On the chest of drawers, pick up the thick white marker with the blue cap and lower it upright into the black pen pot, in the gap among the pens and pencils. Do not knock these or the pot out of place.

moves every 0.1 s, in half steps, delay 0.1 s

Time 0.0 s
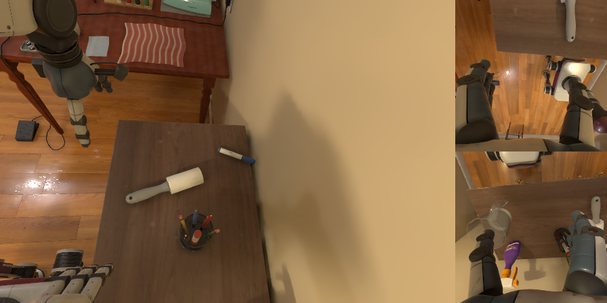C559 R468611234500600500492500600126t500425645i523574647m500574647r477574647e431529168 L445613331500600500508500400126t500576645i523426647m500426647r477426647e417526262

hold
Li500498499r500498499
Li500490495r500490495
Li500486493r500486493
Li500480489r500480489
Li500484491r500484491
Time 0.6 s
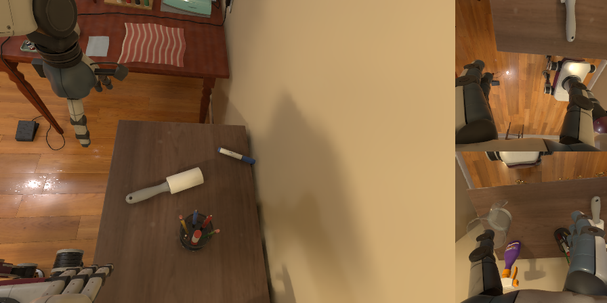C559 R468611234500600500492500600126t500425645i523574647m500574647r477574647e431529168 L444613331500600500508500400126t500576645i523413640m500426647r477413640e417526262

Li500487491r500487491
Li500491492r500491492
Li500494495r500494495
Lt500499500m500501500
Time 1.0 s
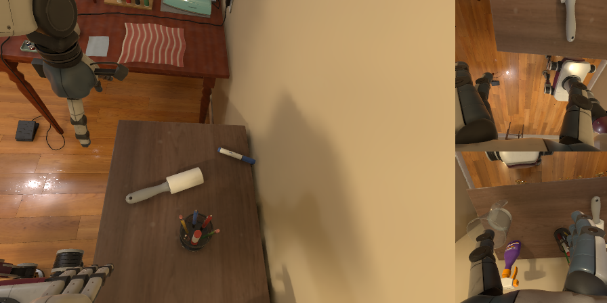C559 R468611234500600500492500600126t500425645i523574647m500574647r477574647e431529168 L444613331500600500508500400126t500576645i523399630m500426647r477399630e417526262

L510502503t500491500m500509500
L526506505t500488500m500512500
L547514509499502494500t500489500m500511500
L564518512500506490500t500491499m500511499
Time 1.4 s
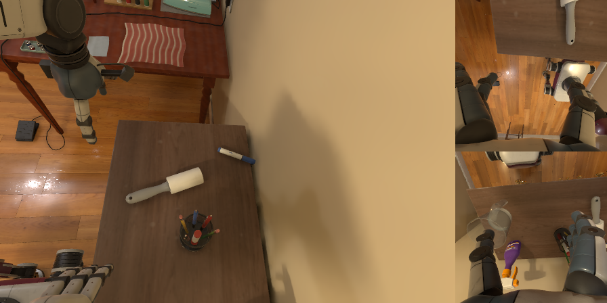C559 R468611234500600500492500600126t500425645i523574647m500574647r477574647e431529168 L450614332501600500508500400110t500565645i523397629m500437647r477397629e420527264

L576522516501510483500t500492500m500511500
L586526519498512476500t500493500m500511500
L591530520498514473500t500494500m500512500
L592532521499514472500t500493500m500512500e514514554
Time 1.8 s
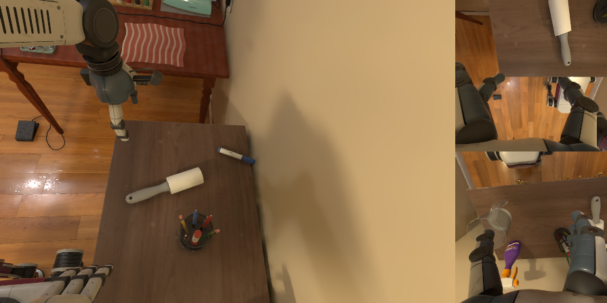C559 R468611234500600500492500600126t500425645i523574647m500574647r477574647e431529167 L468620336516599498499498400090t500557646i523397629m500450647r477397629e423529274

L592534519501514470500t500493499m500512500e514516554
L592536519501514470500t500492499m500512500e513518561
L591538520501514470500t500491500m500512500
L588540521501514470500t500491500m500512500
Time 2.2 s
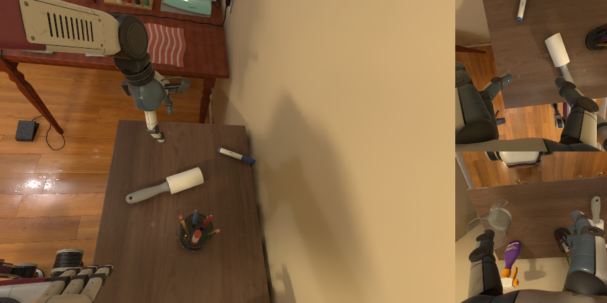C559 R468611234500600500492500600126t500425645i523574647m500574647r477574647e431529167 L486626339532594496489499401071t500551645i523397629m500462647r477397629e426533283

L588542521499514472500t500490500m500511500
L588546521499514472500t500491500m500505500
L586550519499514469500t500490500m500505500
L582554518499514469500t500488500e513562574
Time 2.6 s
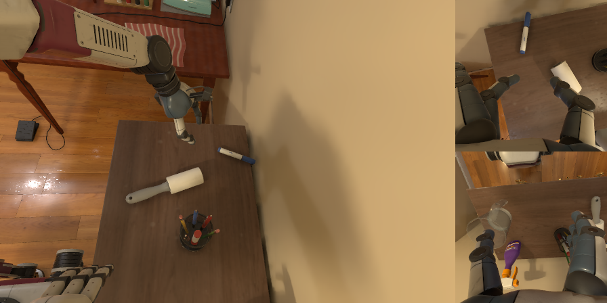C559 R468611234500600500492500600126t500425645i523574647m500574647r477574647e431529167 L508637344552585489477502403049t500540645i523397629m500473647r477397629e430544303

L573556517500510474500t500488500e518568562
L563554514501506483500t500499500m500502500
L547544511501504488500t500491498i500502501m500515496r500502501
L528532507501502493500t500495500i500500499m500499500r500500499
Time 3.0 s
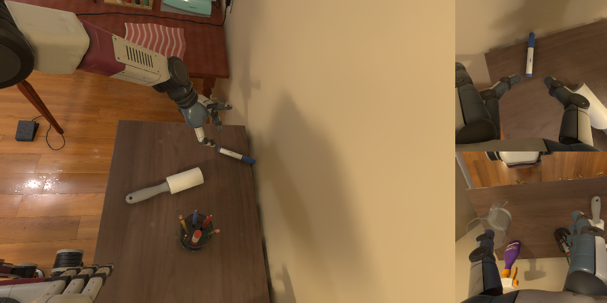C559 R468611234500600500492500600126t500425645i523574647m500574647r477574647e431529167 L521648347561578486472505404036t500532645i523398630m500478646r477398630e435558313

L515518504t500490498i500501500m500510497r500501500
L506508502t500498500i500498498m500493501r500498498
Li500499500m500495501r500499500
Lt500501501
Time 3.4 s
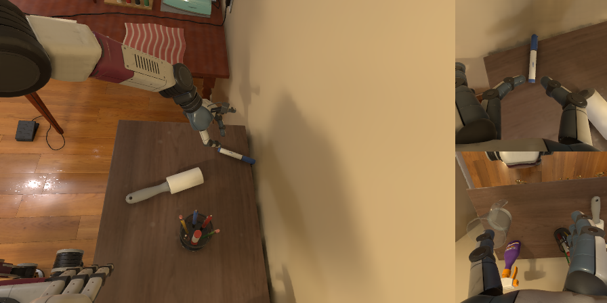C559 R468611234500600500492500600126t500425645i523574647m500574647r477574647e431529167 L523651347562577486472505404026t500525644i523398629m500481645r477398629e436561314

hold
L503508500i500501500r500501500
L507522498
L507538498
